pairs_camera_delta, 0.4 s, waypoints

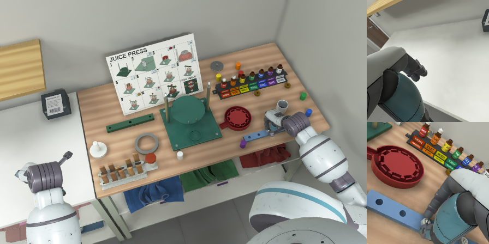R 411 37 1596, 1 53 85, -25 -82 52, 2, tips 21 42 153, 24 75 155, 9 54 83. L -494 222 1188, 1 54 84, 91 34 -23, 119, tips 21 14 152, 30 -130 154, 6 -130 154. Base. Camera 1406, -1 -54 -84

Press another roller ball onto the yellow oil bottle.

R: position x=-4 y=-28 z=-22 rotation rx=-0.1 ry=+0.3 rz=+0.4 grip=-2 thumb thumb_x=+2 thumb_y=+11 thumb_z=-3 index index_x=+2 index_y=-11 index_z=-4 middle middle_x=+0 middle_y=+0 middle_z=-3 | L: position x=+0 y=+0 z=+0 thumb thumb_x=+0 thumb_y=+0 thumb_z=+0 index index_x=+0 index_y=+0 index_z=+0 middle middle_x=+0 middle_y=+0 middle_z=+0 | base forward=+0 left=+0 turn_left=+0.0
